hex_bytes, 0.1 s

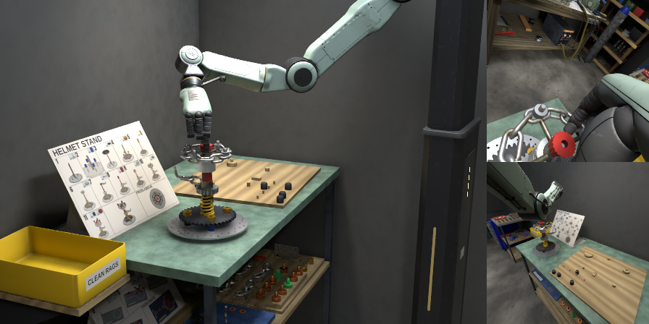R -110 502 1970, 9 100 -3, 11 -4 -99, 19, tips 19 30 148, 20 82 150, 8 52 90, -14 49 80. Camera 763, 0 27 96, 100 0 0

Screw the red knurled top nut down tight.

7FC7FF8027DC7EA9BFDF98038327F580B7C97F58017FE7F0800800800
